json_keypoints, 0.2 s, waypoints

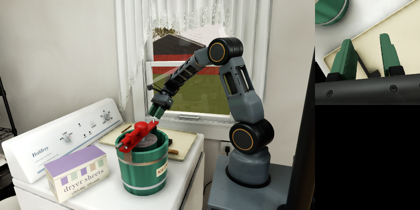R 504 -109 191, 30 61 -73, 90 -43 1, 36. Base. Camera 138 698 525, 38 -87 -31, -92 -39 -4
{"arm": {"points": [467.9, -182.4, 278.7, 478.4, -96.7, 190.8, 528.7, -120.5, 191.1]}, "base": [0.0, 0.0, 0.000]}

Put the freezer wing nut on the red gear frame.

{"arm": {"points": [473.1, -225.6, 234.4, 489.8, -140.6, 146.9, 538.5, -167.4, 147.7]}}
